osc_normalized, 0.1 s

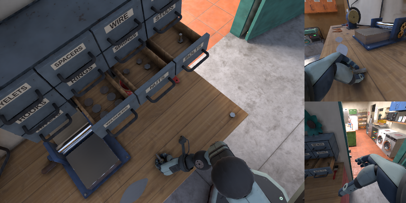R 477 -320 533, 29 70 -65, 88 -47 -11, 81, tips 13 -10 103, 18 89 104, 3 90 105, -11 90 102. L 534 265 11, 69 1 -72, 2 -100 0, 9, tips 13 -23 104, 13 -53 106, 6 -37 62, -8 -34 55. Camera 390 329 891, 37 -22 -90, -67 -74 -9

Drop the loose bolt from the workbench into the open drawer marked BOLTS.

[0.000, 0.000, 0.000, 0.000, 0.000, 0.000, -1.00, 0.000, 0.000, 0.000, 0.000, 0.000, 0.000, 0.000, 0.000, 0.000, 0.000, 0.000, 0.000, 0.000, 0.000, 0.000, 0.000, 0.000, 0.000, 0.92, 0.000, 0.000, 0.000, 0.000, 0.015, 0.000, 0.000, 0.000, 0.000, 0.000, 0.000, 0.000]
